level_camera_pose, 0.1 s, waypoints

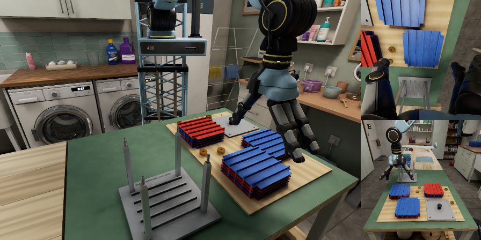R 219 256 448, 0 100 1, 47 1 -88, 152, tips 0 -93 176, 30 124 158, 0 90 178, -30 124 158. Base. Camera 413, 0 44 90, 100 -1 0
R555564362500600501547501412152t500500500i500500500m500500500r500500500 B500500500

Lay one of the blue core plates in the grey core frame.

R556576362501600500548499412152i500501499r500501499 B501500500
